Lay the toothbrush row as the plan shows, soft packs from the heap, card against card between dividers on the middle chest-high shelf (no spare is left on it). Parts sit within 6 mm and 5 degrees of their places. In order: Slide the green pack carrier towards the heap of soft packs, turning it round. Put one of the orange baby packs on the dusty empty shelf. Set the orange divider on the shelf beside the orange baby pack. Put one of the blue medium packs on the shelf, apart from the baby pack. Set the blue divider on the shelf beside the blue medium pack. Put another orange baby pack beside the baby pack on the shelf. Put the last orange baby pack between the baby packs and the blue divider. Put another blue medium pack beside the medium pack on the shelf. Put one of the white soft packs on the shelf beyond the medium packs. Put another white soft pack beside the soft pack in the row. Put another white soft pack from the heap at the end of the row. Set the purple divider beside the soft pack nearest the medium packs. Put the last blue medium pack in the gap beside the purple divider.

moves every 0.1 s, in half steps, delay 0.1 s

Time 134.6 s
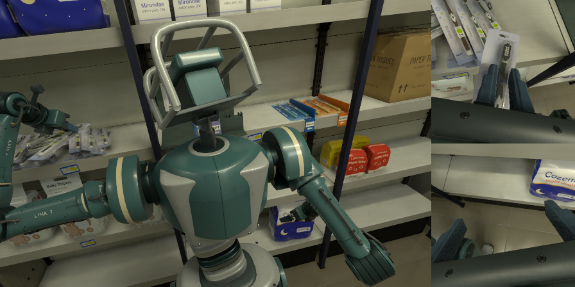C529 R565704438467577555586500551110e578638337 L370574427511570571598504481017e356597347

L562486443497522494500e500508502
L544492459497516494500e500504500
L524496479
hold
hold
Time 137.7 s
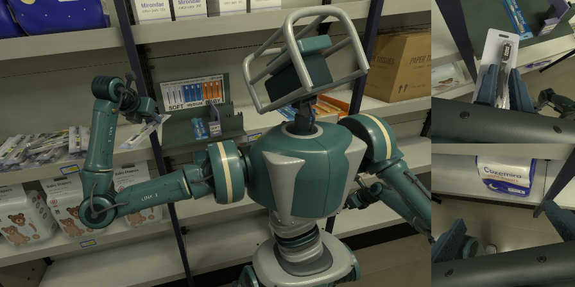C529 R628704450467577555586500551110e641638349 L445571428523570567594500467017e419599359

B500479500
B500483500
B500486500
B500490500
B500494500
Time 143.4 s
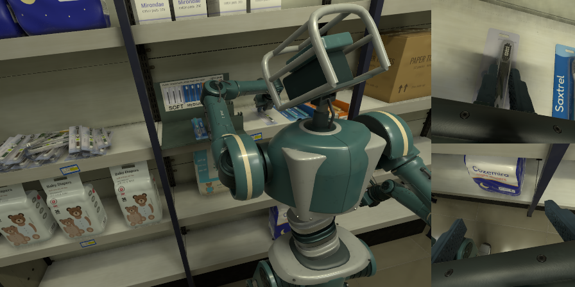C529 R638704452467577555586500551110e651638351 L547609526486573566598501519017e491560450

hold
hold
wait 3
L500500500500500500509
hold
hold
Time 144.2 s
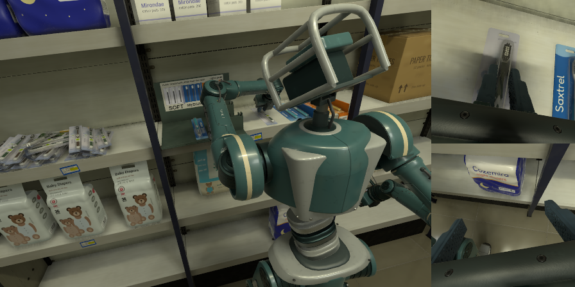C529 R638704452467577555586500551110e651638351 L547609526486574566598501519018e491560450

hold
hold
hold
L498476498
L491452491500500500508
L471440471500502500500
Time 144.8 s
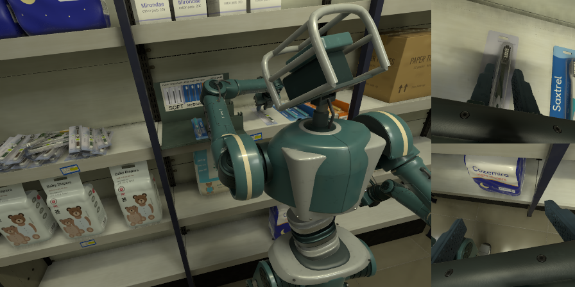C529 R638704452467577555586500551110e651638351 L546606526486573566598501519026e491559450

L450440451500504500500
L439444440500506498500
L436448435498506498500
L432454431498506500500
L432460431498506502500
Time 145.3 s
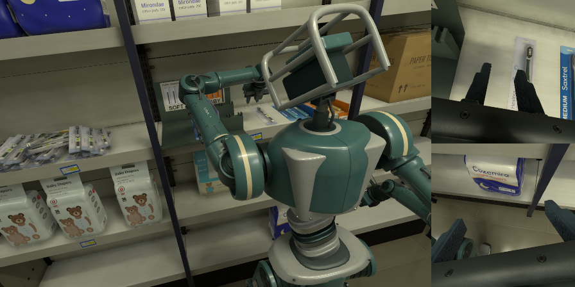C529 R638704452467577555586500551110e651638351 L530589509490574567599500514034e469550437

L430464429498506500500e424490434
L428468430500504500500
L428474430500506500500
L428476428498506500500
L428478428498506500500
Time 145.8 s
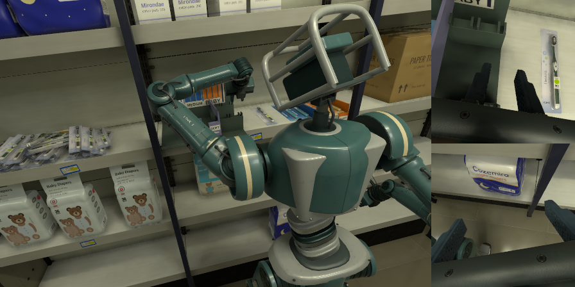C529 R638704452467577555586500551110e651638351 L512581492494574567600500509034e452550421

L428480428498506500500
L425482426498506500500e442534416
L425484426e448540413
L427490424500498500500e457546418
L429492421502494500500e465550421
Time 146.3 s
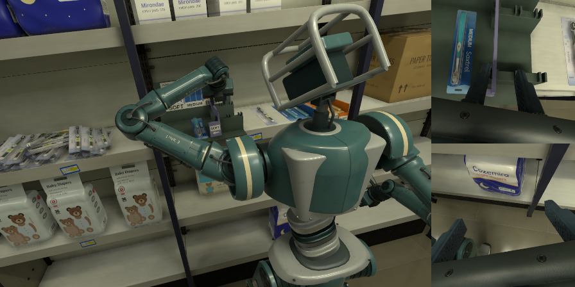C529 R638704452467577555586500551110e651638351 L490576469497574568600499505034e433563394

L433494423504488502500
L439498424504482502500
L453500439502482502500
L465500458502486500500
L482500480500492500500
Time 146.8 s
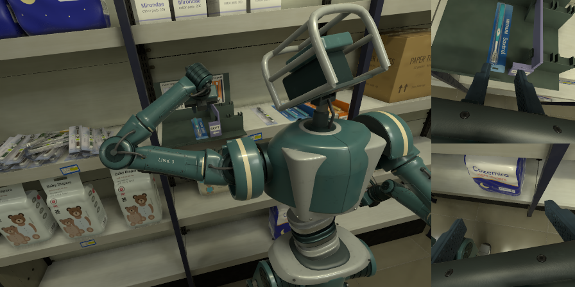C529 R638704452467577555586500551110e651638351 L477575452488571569599500517034e428573381

hold
L500500500
hold
hold
B500502500
B500504500
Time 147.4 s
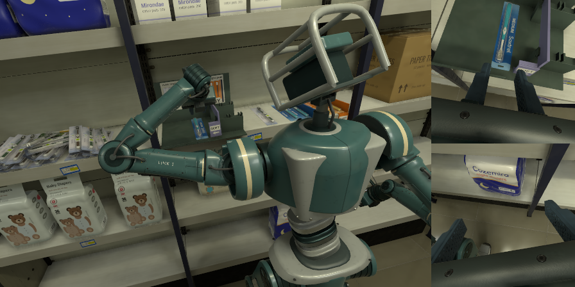C529 R638704452467577555586500551110e651638351 L475575450487571569598500519034e427575379

B500507500
B500511500
L500500500 B500514500
B500517500
B500520500
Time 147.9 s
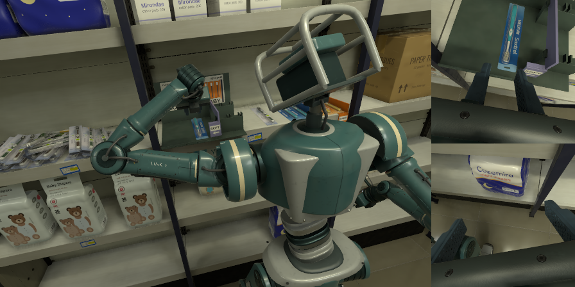C529 R632704451467577555586500551110e646638350 L470575449487571569598500519034e423574378

B500522500
B499525500
B499527500
B500529500
B500531500
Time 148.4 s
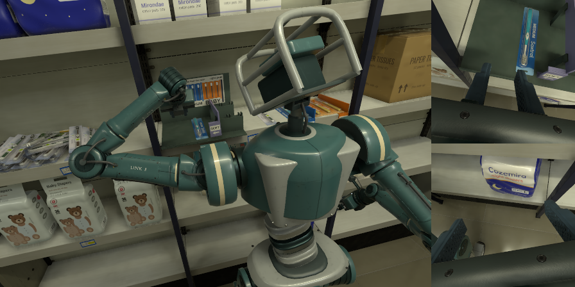C529 R619704448467577555586500551110e634638347 L457575446487571569598500519034e410574375

B500533500
B500535501
B500536501
B499537500
B499537500
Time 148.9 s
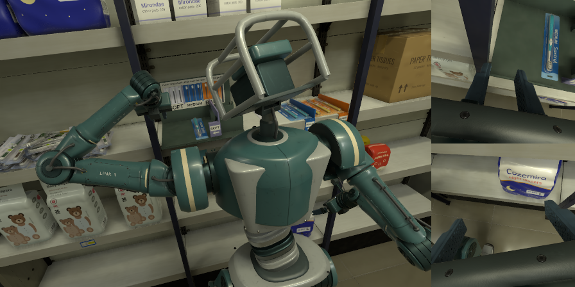C529 R600704445467577555586500552110e616638344 L438575443486571569598500519034e392574372

B500539500
B500538500
B500539500
B499538500
B499538500
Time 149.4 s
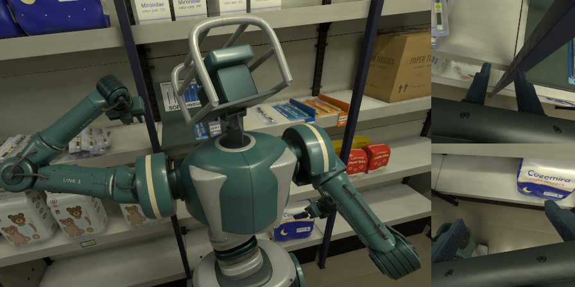C529 R579704440467577555586500552110e595638340 L417575438486571569598500519034e371574367

B500537500
B500536500
B500536500
B500534501
B499532501
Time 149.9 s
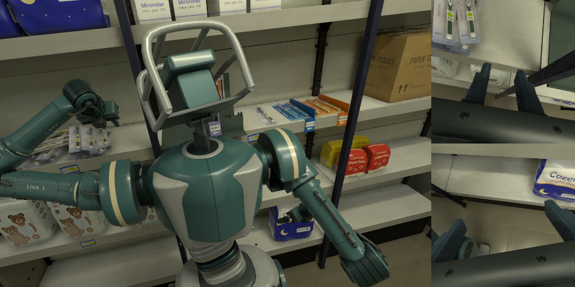C529 R559704436467577555586500552110e575638336 L397575434486571569598500519034e351574363

B499530500
B500528500
B500525500
B500523500
B500521500
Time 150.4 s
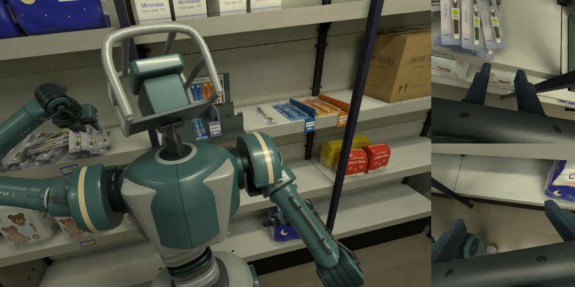C529 R544704433467577555586500552110e559638332 L381575431486571569598500519034e335574360

B500519500
B500515500
B500512500
B500509500
B500506500
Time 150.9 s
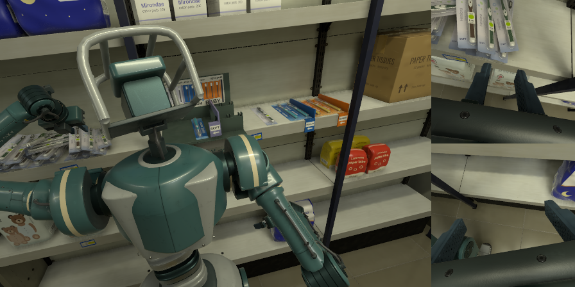C529 R535704432467577555586500552110e550638331 L373575429486571569598500519034e326574358

hold
hold
hold
hold
hold
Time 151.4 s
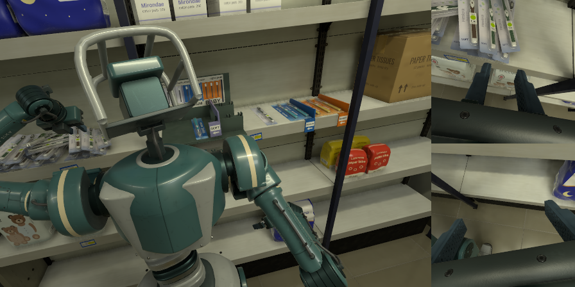C529 R535704431467577555586500552110e548638330 L372575429486571569598500520034e325574358

L477502515498500500500
L455504531496500498500
L432506544494498497500
L417506553492498499500
L412506558490498499500
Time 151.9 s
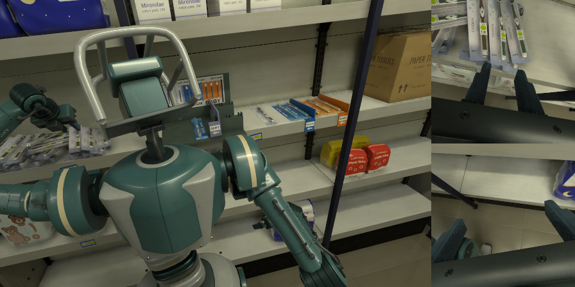C529 R535704431467577555586500552110e548638330 L361576437487574566598499520034e324578357

L410506558490498499500
L410506560492498499500
L410506560492498499500
L408506561492498499500
L410506560492498499500e508474531
